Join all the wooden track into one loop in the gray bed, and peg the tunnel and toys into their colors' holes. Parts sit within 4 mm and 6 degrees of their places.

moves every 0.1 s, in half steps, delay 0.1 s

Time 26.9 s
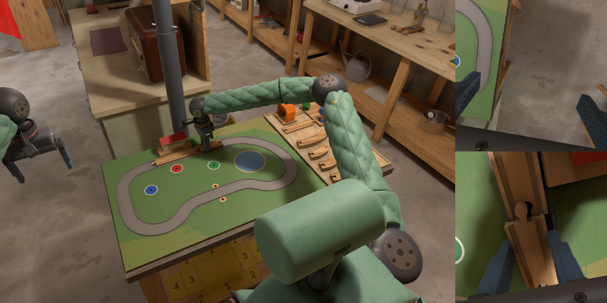C543 R471735512505600503457500590038e584640476 L374653395500600500410500457110e358643279

hold
R501504498
R501492498
R501484498501500496500e478494496
R502478499504500493500
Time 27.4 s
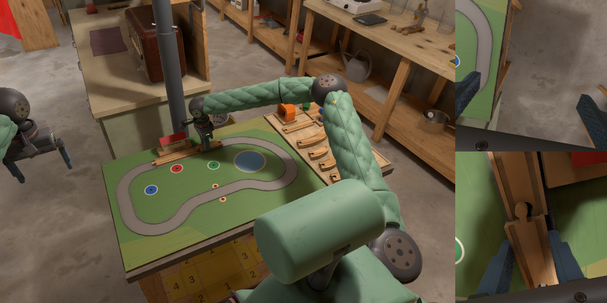C543 R470735512505600503457500590038e584640476 L374654396500600500410500457110e358644279

R503480497505500491500
R505490497504500493500
R504498501
hold
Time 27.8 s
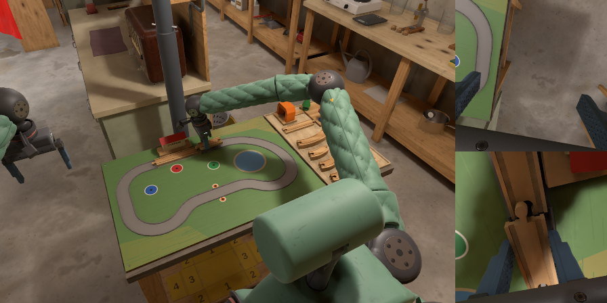C543 R470732511511599505457500590038e581636474 L374653395500600500410500457110e358643278

hold
hold
hold
hold
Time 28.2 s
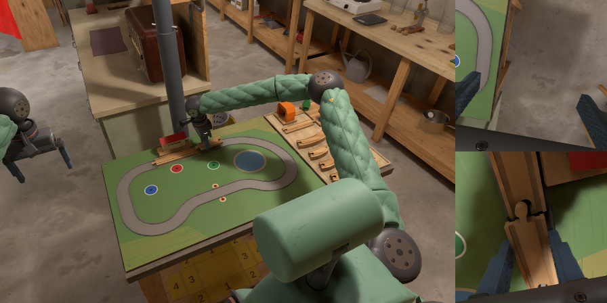C543 R471732512511599506457500590038e581637474 L374653395500600500410500457110e358643278

R504500499502502499500
R504504499
R504506499
R502508499
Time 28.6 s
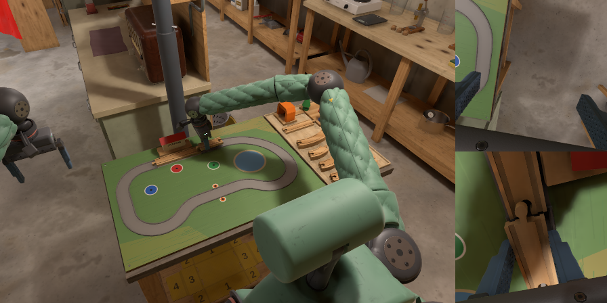C543 R471733512512599507458499591038e580636474 L374653395500600500410500457110e358643278

R502510499
R502510499
hold
hold
